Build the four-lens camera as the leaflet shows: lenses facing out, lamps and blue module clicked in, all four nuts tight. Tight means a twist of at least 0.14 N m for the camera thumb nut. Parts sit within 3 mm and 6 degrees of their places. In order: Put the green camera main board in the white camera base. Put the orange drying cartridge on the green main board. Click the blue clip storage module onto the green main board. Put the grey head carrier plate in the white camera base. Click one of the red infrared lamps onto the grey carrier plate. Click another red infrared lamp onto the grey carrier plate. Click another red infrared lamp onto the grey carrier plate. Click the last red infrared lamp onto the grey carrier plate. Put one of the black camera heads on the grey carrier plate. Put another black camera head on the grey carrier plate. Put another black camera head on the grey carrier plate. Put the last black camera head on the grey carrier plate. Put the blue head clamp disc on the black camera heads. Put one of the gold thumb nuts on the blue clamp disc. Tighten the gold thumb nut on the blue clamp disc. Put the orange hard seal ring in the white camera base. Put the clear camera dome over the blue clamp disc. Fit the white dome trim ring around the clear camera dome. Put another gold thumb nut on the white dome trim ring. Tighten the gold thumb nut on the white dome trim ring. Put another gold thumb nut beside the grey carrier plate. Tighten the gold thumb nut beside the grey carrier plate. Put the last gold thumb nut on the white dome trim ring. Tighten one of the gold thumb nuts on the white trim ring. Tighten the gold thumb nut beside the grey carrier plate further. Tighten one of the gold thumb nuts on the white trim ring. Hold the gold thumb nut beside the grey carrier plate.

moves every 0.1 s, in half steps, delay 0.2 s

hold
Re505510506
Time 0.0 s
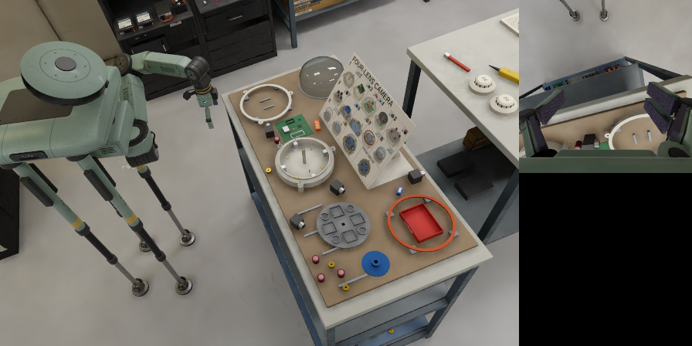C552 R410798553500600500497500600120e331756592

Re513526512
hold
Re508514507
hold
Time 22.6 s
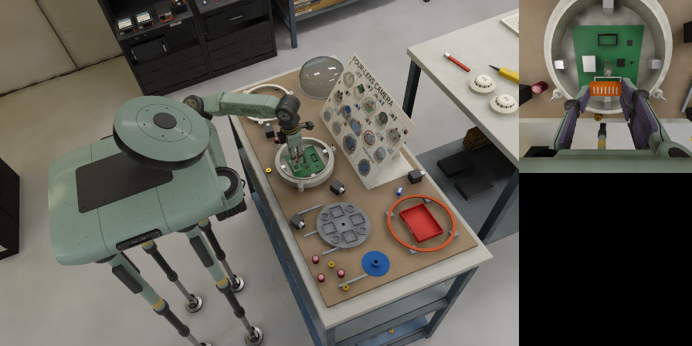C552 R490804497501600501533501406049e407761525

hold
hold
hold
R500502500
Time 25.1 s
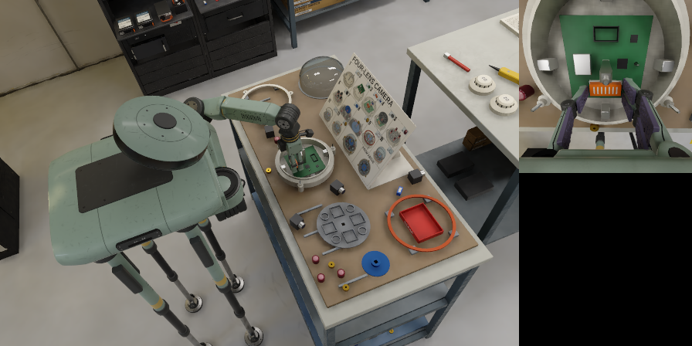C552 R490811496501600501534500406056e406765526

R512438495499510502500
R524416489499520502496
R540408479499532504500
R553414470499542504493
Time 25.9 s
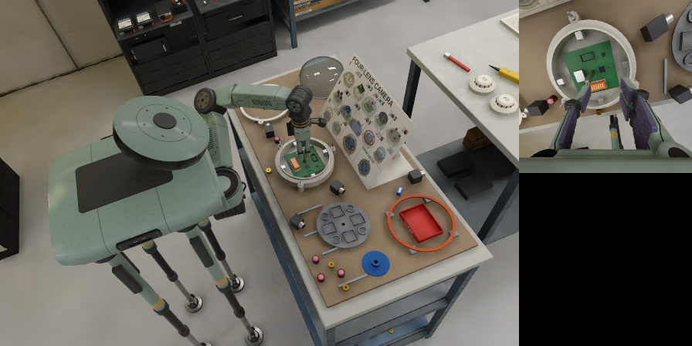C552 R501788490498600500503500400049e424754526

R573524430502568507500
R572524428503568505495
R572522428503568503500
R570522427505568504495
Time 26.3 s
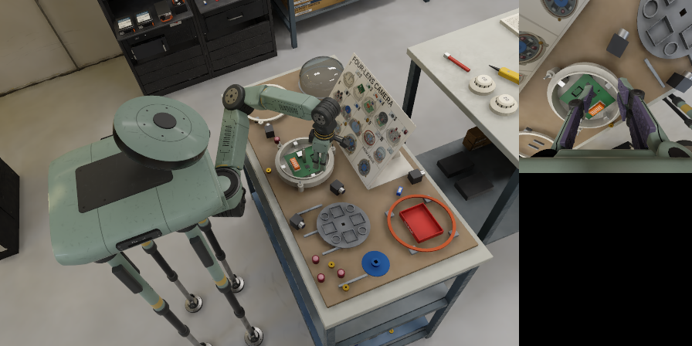C552 R517791476493600503455500410040e451754524

R572522428505568504500
R575522433506566502496
R581522441506568502500
R583522454506566502500e569500446
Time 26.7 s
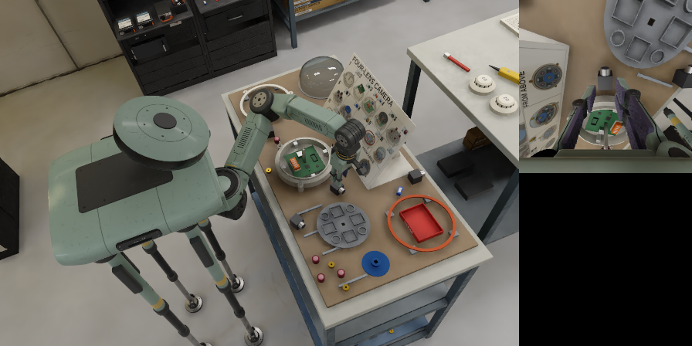C552 R532795461492599511418500442032e474756516

R589522468506568500500e553492449
R598522486507568498500e547502456
R601522505505564497500
R603524525505562497500
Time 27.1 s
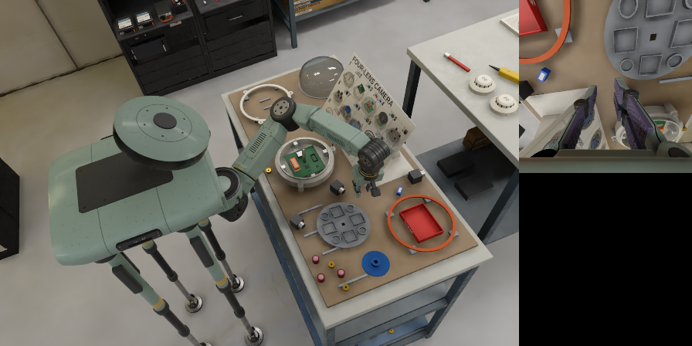C552 R550800451497598518401499488029e490757504

R600524534506556495500
R592522536506550495500
R569524529504536495500
R538526518501520496500
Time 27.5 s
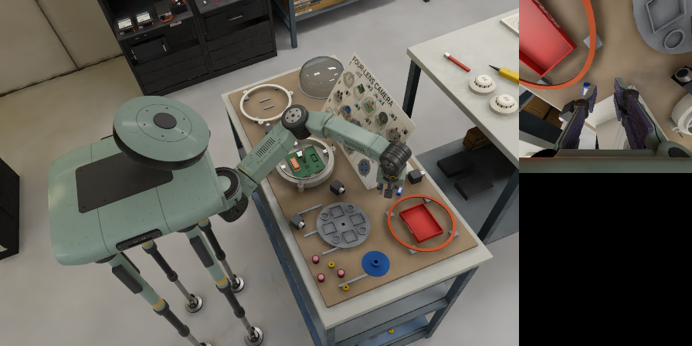C552 R571805454506598521405499532029e498761498

R516522509501508496500
hold
hold
R499502502
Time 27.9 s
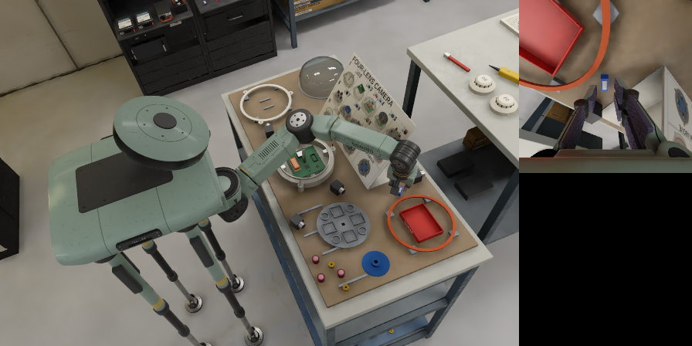C552 R580809458511597521412500548029e501765496

R501512502
R501522502
R501524502
R501520502
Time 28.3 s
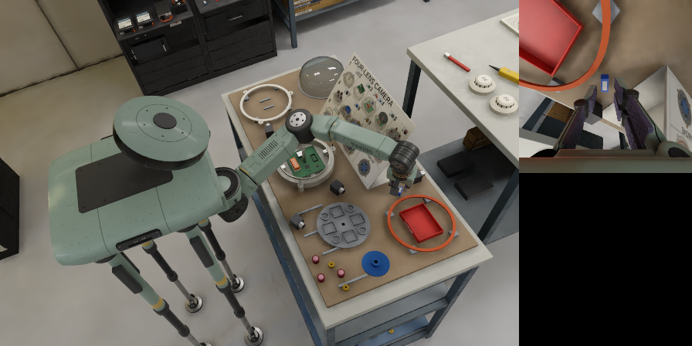C552 R581811458512597521412500548029e500766497

R500512500
hold
R500500500
R500500500500500500472
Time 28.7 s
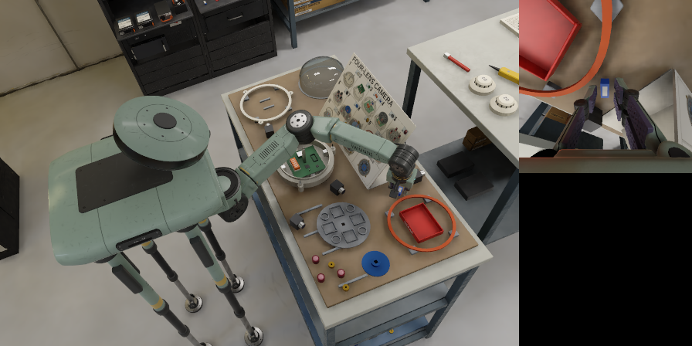C552 R581815458512597521412500548028e501767498

hold
R500500500
hold
hold
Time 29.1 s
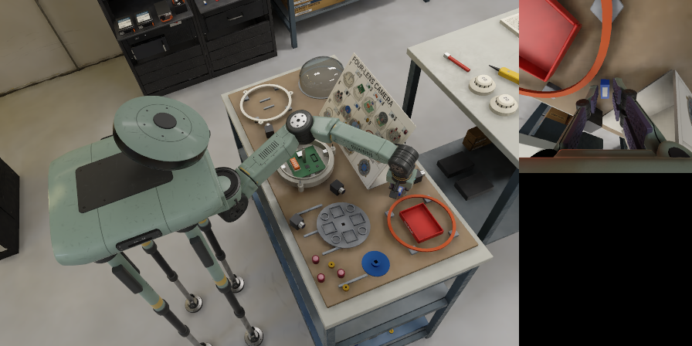C552 R581815458512597521412500548021e501767498

hold
hold
hold
hold
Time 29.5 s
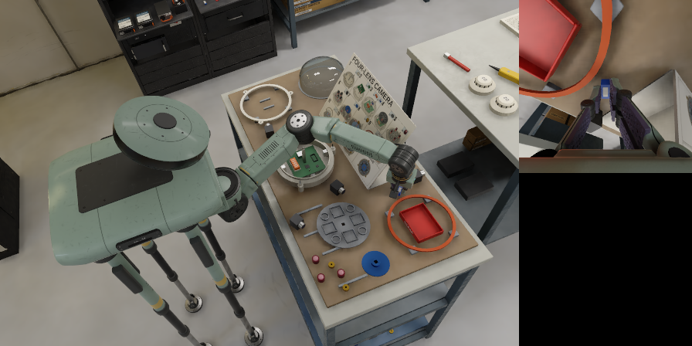C552 R581815458512597521412500548013e501767498

hold
R494480498
R483462493500498500500
R451462477500490500500
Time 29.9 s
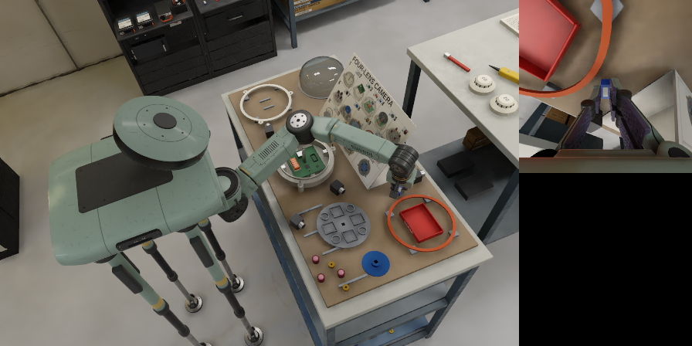C552 R580813458512597521412500548013e500766498

R417472463500484500500
R399478467499480502500
R390478484499476502500
R392478513499470502500
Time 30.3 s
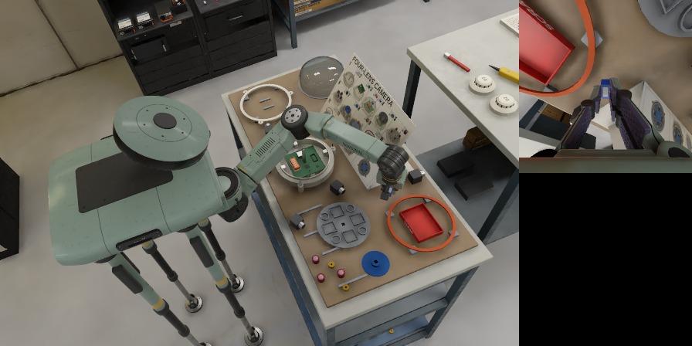C552 R568807453511597522409501541013e497762500

R397476538499468502500
R405476559499466504500
R410478571499466504500e421494554
R418482578499466504500
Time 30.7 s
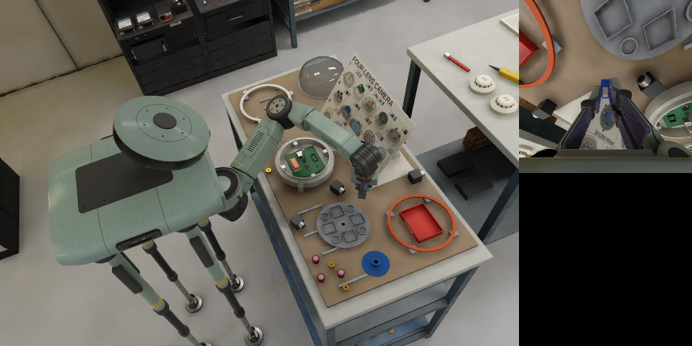C552 R546802457507597524402502521013e486757508

R422486585499466502500
R426488593499468502500
R430494594499468502500
R432502594501468502500e391482523
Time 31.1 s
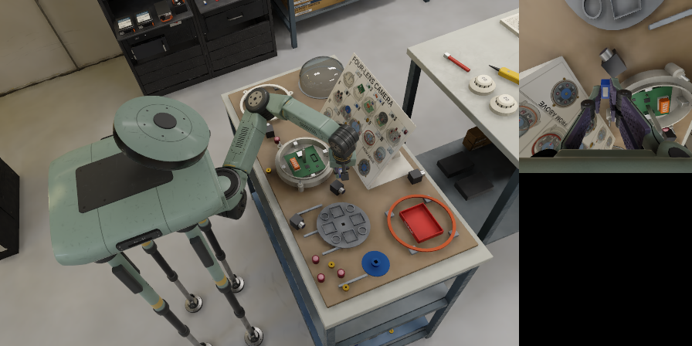C552 R527798476500597524400501495013e462757522

R434512593502468501500e388482516
R442524583500472500500e407504516
R451536573500476500500
R469538547500484500500
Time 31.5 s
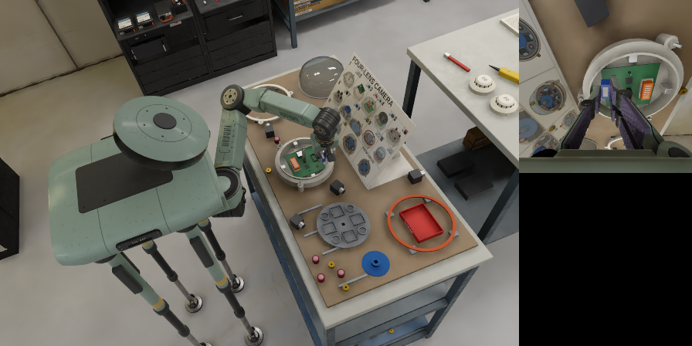C552 R515800493495597524403501475013e445755526

R485532521
R494520507502498501500
hold
hold
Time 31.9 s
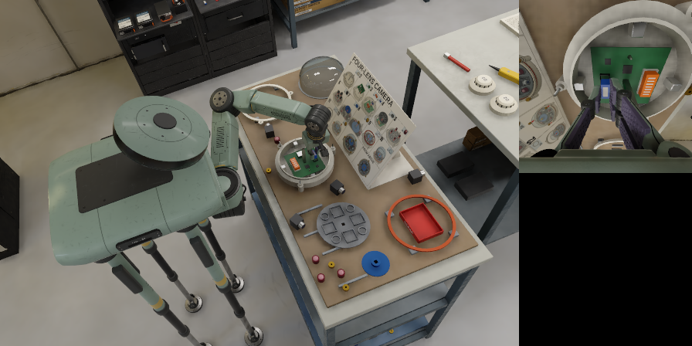C552 R509807502493597523406501466013e434759529

hold
R502500501
R502504501
R502508501500502500500
R502510501
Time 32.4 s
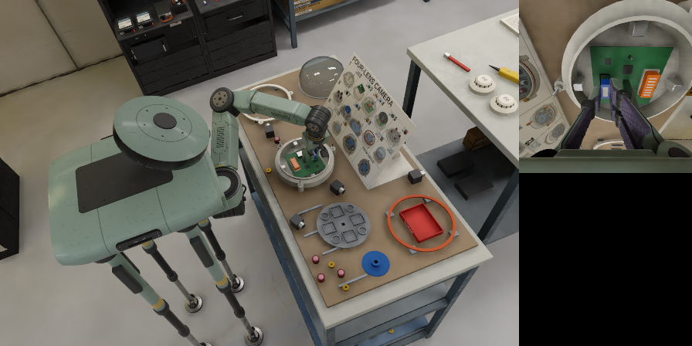C552 R509808502493597523406501466013e434759529

R502510501
R500510500
R500510500
R500510500
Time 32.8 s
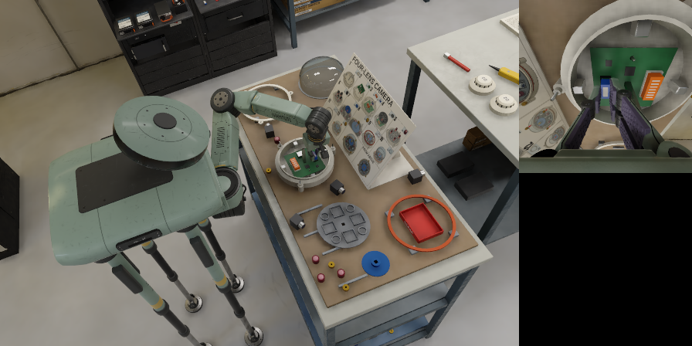C552 R510810502493597523406501467013e434760529

hold
R500500500
hold
hold
hold
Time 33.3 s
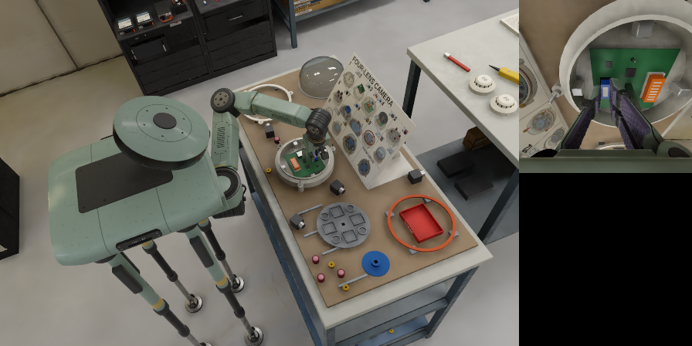C552 R510811502493597523406501467013e434761529

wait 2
R500504500
R500508500
R500512500
R500516500
R500518500
R500518500
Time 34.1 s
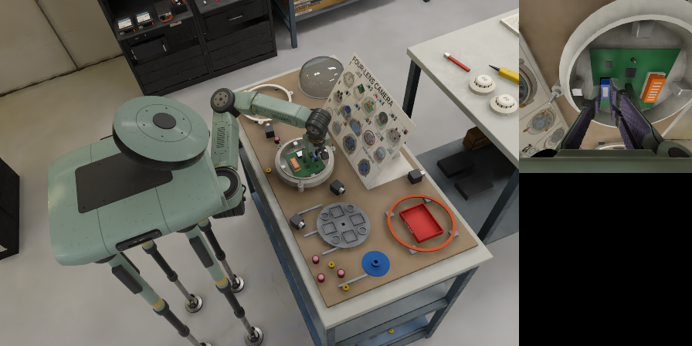C552 R510811502493597524406502466013e434761529

R499518502
hold
R500514500
R500508500
R500504500
R500502500
R500500500
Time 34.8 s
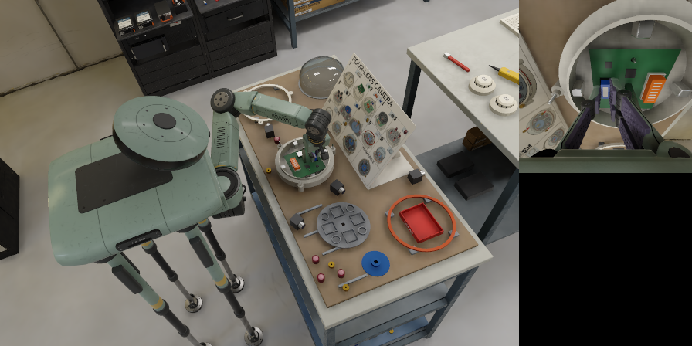C552 R510811502493597523406501466013e434761529

hold
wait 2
R500500500500500500510
R500500500500500500507
hold
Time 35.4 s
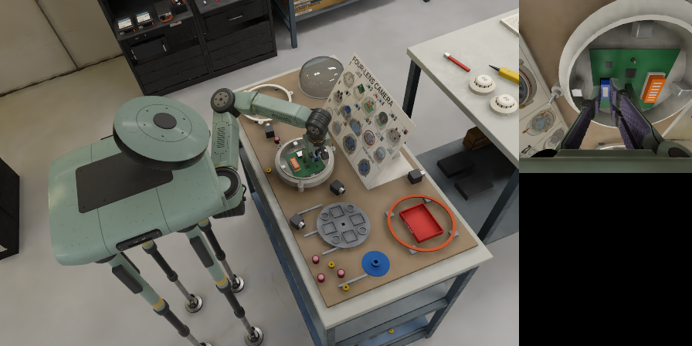C552 R510811502493597523406501467013e434761529

hold
R500490500
R500472500
R502448494
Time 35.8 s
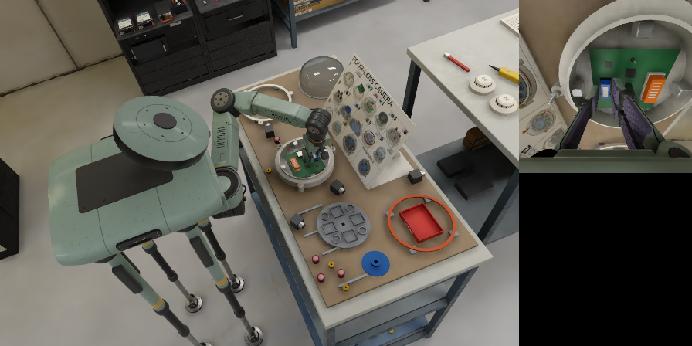C552 R510810502493597523406501467020e434761529

R507424483498500499503
R516420467496500501505
R527432445494500500500
R535462427492502500505
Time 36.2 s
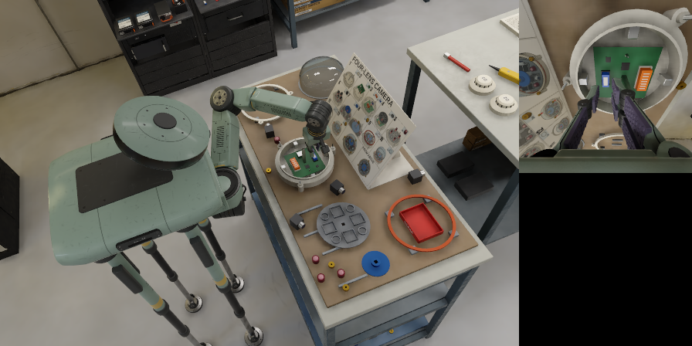C552 R511796499493597521406501467025e437754526

R538498415490502499500
R542520408489502501505
R543528406489500501500
R543528406488500498505
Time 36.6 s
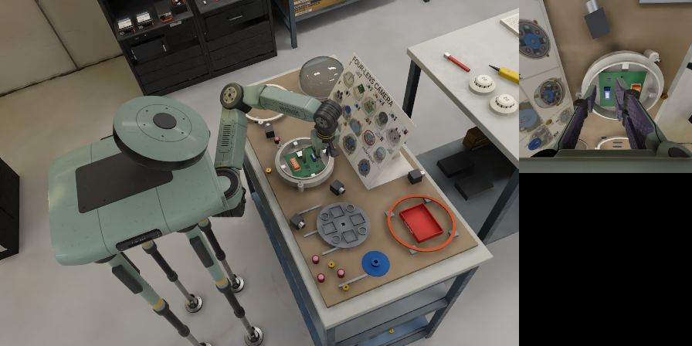C552 R518793484493598516405499467031e446750523

R543528406488502498500
R543528406488502498505
R543528406488502498500
R543528406488502498505
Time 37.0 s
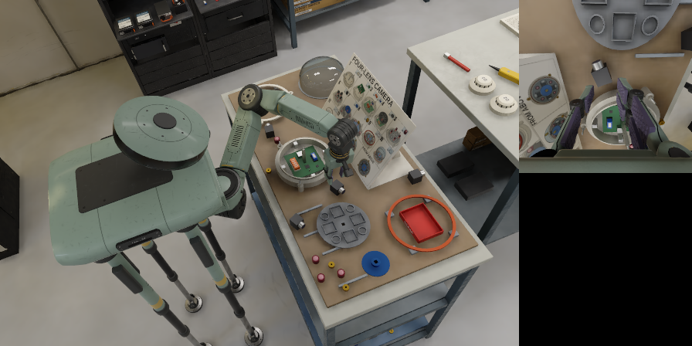C552 R527798464493599509405496469039e462750519

R542528408488500498500e580538472
R541526414488500498504e578546471
R536526423490502499500
R526526441492502498500
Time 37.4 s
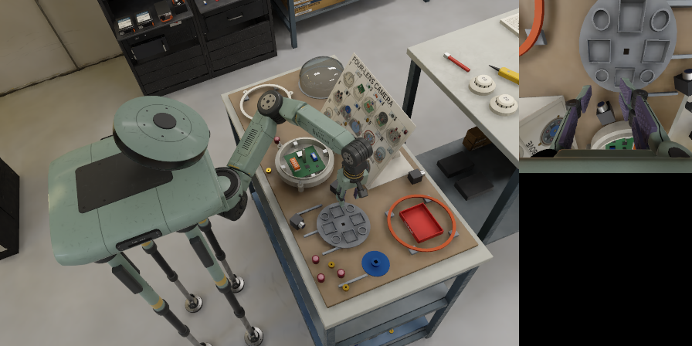C552 R537805442493600500405493470049e483756510

R514526467
R505520489
hold
hold
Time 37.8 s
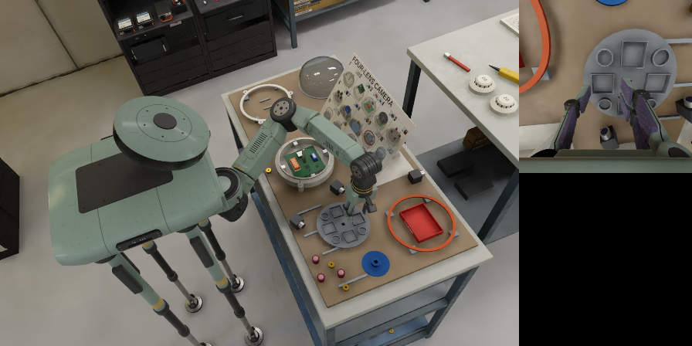C552 R540809434494600497405493471049e489759507

hold
R502514501
R502526501
R502528501
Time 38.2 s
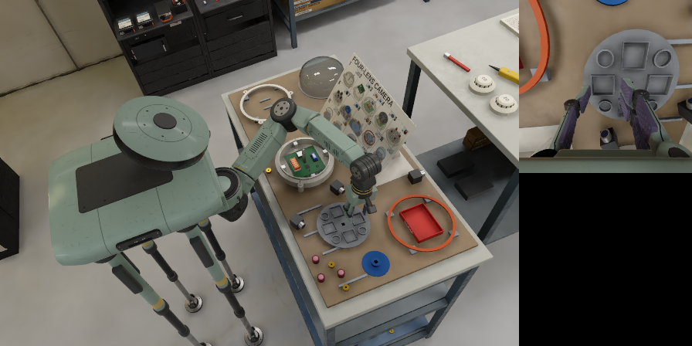C552 R541811434494600497405493471049e489760507

R502522501498498499500
R499514502
R499506502500500500500
hold
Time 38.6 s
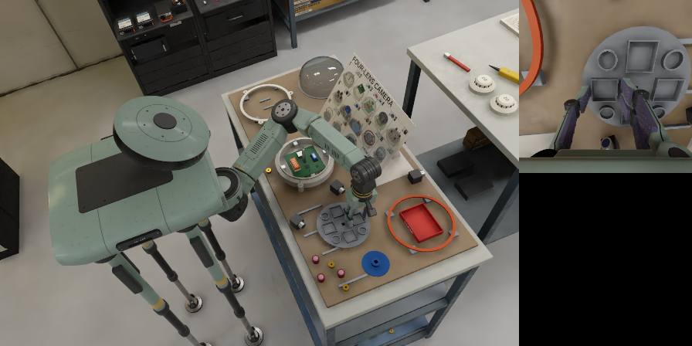C552 R541816434494600496405493470049e489762508

R501498498500500500484
hold
R500500500
hold
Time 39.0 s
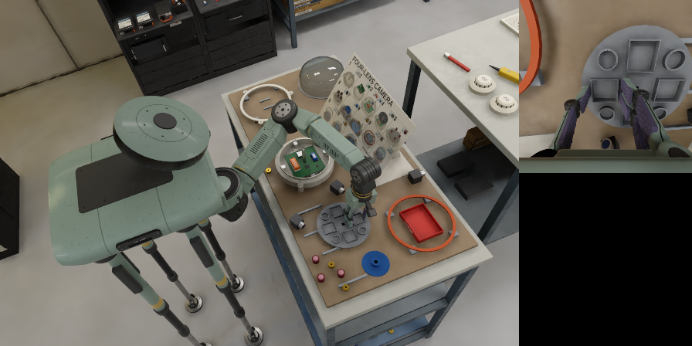C552 R541816434494600496405493470045e489762508

hold
hold
hold
hold
